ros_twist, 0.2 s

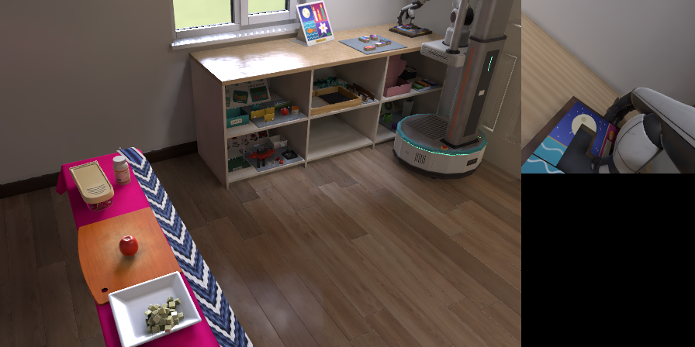R 713 -168 45, 0 0 -100, 100 9 0, 75, tips 21 18 177, 33 114 178, 9 114 178, -15 60 80, -31 59 72. Base. Camera -2009 2561 1005, 74 -39 -54, -46 -89 1

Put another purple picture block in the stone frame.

twist: {linear: {x: 0.000, y: 0.000, z: 0.000}, angular: {x: 0.02, y: -0.01, z: 0.00}}
gripper: {position: 0.060}
thumb: {thumb_x: -0.004, thumb_y: -0.015, thumb_z: 0.002}
index: {index_x: 0.001, index_y: 0.008, index_z: 0.001}
middle: {middle_x: 0.000, middle_y: 0.009, middle_z: 0.002}
ring: {ring_x: 0.000, ring_y: 0.000, ring_z: 0.000}
little: {little_x: 0.000, little_y: 0.000, little_z: 0.000}
cmd_vel: {linear: {x: 0.000, y: 0.000}, angular: {z: 0.00}}
